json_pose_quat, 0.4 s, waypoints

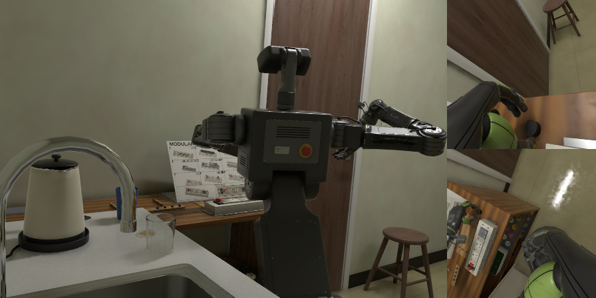R 238 -318 331, 8 94 -33, 34 -34 -88, 96, tips 15 -12 123, 21 106 124, 4 106 125, -13 107 122, -28 104 102. L 538 -119 45, 1 0 -100, -77 63 -1, 40, tips 15 -20 125, 23 -74 125, 7 -74 125, -10 -40 66, -21 -39 60. Base. Camera -1418 559 534, 96 -23 -14, -23 -97 6
{"right": {"position": [0.238, -0.318, 0.331], "rotation": [0.562, -0.808, -0.117, -0.132], "gripper": 0.096, "thumb": [0.015, -0.012, 0.123], "index": [0.021, 0.106, 0.124], "middle": [0.004, 0.106, 0.125], "ring": [-0.013, 0.107, 0.122], "little": [-0.028, 0.104, 0.102]}, "left": {"position": [0.538, -0.119, 0.045], "rotation": [0.003, -0.428, 0.904, -0.003], "gripper": 0.040, "thumb": [0.015, -0.020, 0.125], "index": [0.023, -0.074, 0.125], "middle": [0.007, -0.074, 0.125], "ring": [-0.010, -0.040, 0.066], "little": [-0.021, -0.039, 0.060]}, "base": [0.000, 0.000, 0.000]}

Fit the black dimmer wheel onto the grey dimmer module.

{"left": {"position": [0.538, -0.118, 0.017], "rotation": [0.002, -0.428, 0.904, -0.002], "gripper": 0.039}}
